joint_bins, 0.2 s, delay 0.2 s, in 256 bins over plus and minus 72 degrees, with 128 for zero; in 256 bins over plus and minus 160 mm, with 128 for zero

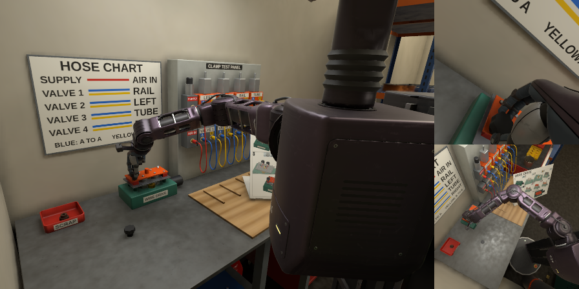R joints 87 68 -103 85 52 -65 86, 530 -466 122, 2 1 -100, 58 -81 0, 24, tips 12 20 104, 20 57 105, 5 57 105, -8 33 49, -18 33 45. Torso joints 725. Base. Camera 203 325 497, 4 -95 -30, -100 -5 4

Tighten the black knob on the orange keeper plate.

139 111 103 107 155 122 152 29 128 128 128 128 128 128 128 128 128 128 128 128 128 129 127 127 128 128 128
